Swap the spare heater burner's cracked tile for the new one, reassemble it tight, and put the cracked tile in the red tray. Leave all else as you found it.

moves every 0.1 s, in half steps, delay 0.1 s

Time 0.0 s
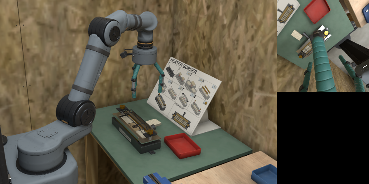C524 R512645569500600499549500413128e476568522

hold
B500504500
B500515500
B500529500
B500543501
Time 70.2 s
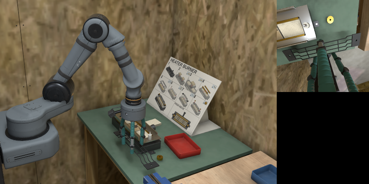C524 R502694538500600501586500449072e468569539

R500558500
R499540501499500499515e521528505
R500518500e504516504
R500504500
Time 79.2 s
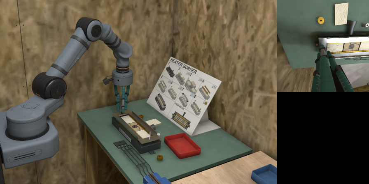C524 R488690618500600500594500466028e455581582

hold
hold
hold
hold
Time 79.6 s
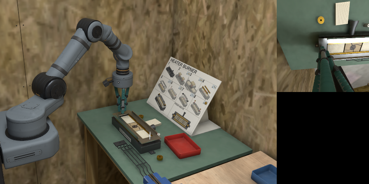C524 R488691618500600500594500466015e455582583

hold
hold
hold
R500486500
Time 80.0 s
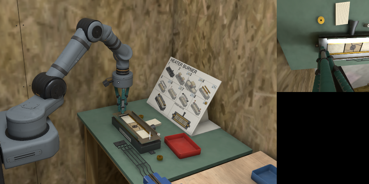C524 R488691618500600500594500466014e455582583

R500470500
R500462500
R499462499
R500462500
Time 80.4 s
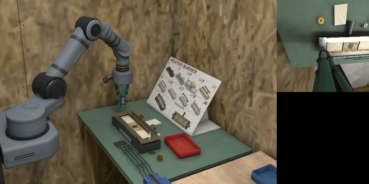C524 R488686618500600500594500467014e454579581

R499464504
R498472521
R497486540
R496516559
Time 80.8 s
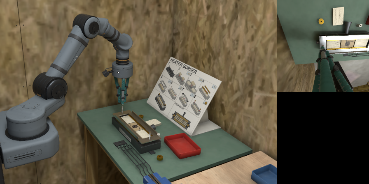C524 R488678620500600500594500466014e452577580

R496546573
R496572568
R499584554
R500584534
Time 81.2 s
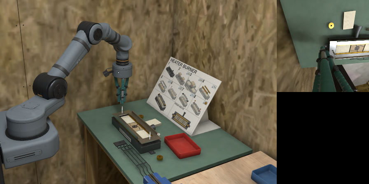C524 R487687633500600499594500466014e455588590

R501578518
R500562508e501538518
R500542503503500500514
R500520500
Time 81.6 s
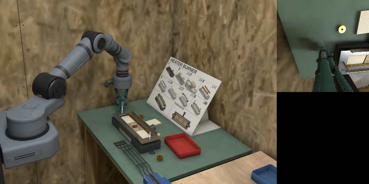C524 R487703638500600499594500467014e457599597

R501506499
hold
hold
hold
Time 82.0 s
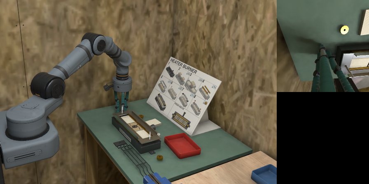C524 R487706638500600500594500466028e457600597

hold
hold
R500476500
R500450500
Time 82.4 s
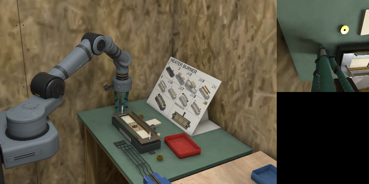C524 R486705638500600500594500466028e457600597

R500424500
R500414497
R501420496
R503436489499498501540
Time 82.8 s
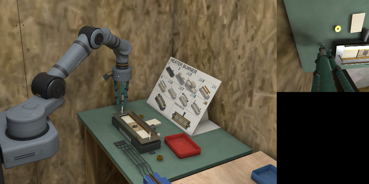C524 R487689638500600501594500466028e455592594

R513452465499494501540
R525464437499490501540
R534476414499488501540
R534488406499484501540
